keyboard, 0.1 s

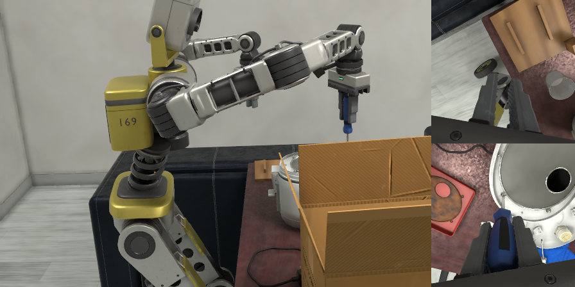R 311 493 1546, -1 100 2, -46 -3 89, 24. L 83 574 2014, -1 100 0, 72 0 -70, 15. Base. Camera 817, -2 33 94, 100 7 0

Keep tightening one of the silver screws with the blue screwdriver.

R> q12 x24
